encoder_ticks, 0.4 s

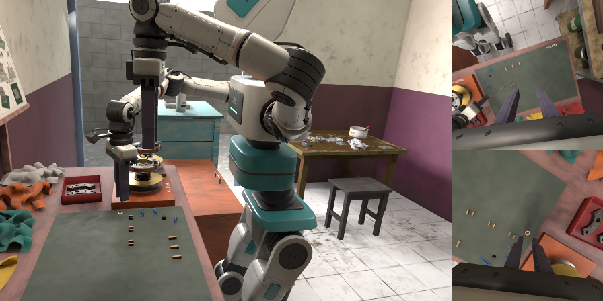R joints 100 -9 -111 59 -69 77 37, 497 79 920, 0 0 -100, 45 -89 0, 24. L joints 144 60 -118 93 -63 109 26, 406 372 1177, 0 0 -100, 8 100 0, 44. Torso joints 372. Base. Camera 390 1071 1368, -20 -94 -29, -98 19 7
3187,1944,781,2715,1264,2919,2465,24,3691,2731,705,3108,1327,3288,2346,44,372,0,0,2048

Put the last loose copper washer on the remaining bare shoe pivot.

3127,1929,756,2692,1227,2877,2385,24,3691,2731,705,3108,1327,3288,2346,44,372,0,0,2048
